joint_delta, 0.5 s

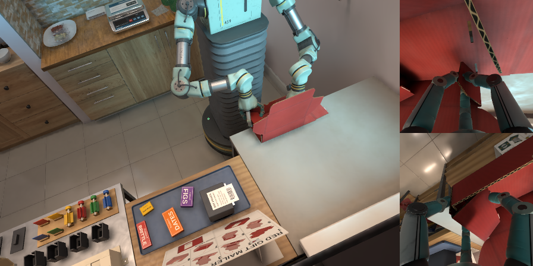R joints 53 29 -77 111 77 -105 77, 464 -86 835, 27 8 -96, 81 52 27, 70, tips 0 -37 146, 46 27 145, -33 18 145. L joints 35 22 -44 99 68 -110 12, 526 122 819, 31 -12 -94, -32 92 -22, 0, tips 0 4 143, 3 -9 146, -6 -8 146. Torso joints 424. Base. Camera 1108 -426 1802, -57 6 -82, 32 93 -16

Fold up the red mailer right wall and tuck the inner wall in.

R497538584395691620288489t500502500i488492501m502500500 L493497496482490513488533t500479486i472523472m530521472 B500500500
